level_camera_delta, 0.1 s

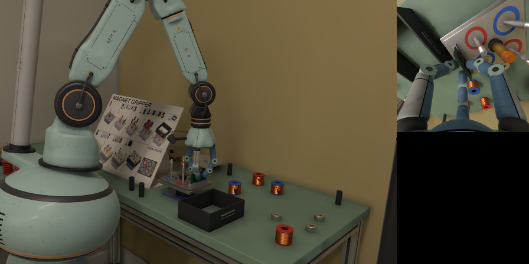R 20 381 1133, 2 100 1, 22 -1 97, 15, tips 0 -15 147, 13 8 146, -13 7 146. Base. Camera 472, 1 22 98, 100 -5 0

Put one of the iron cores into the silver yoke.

R500494500500500500501i500500500m500500500 B500500500
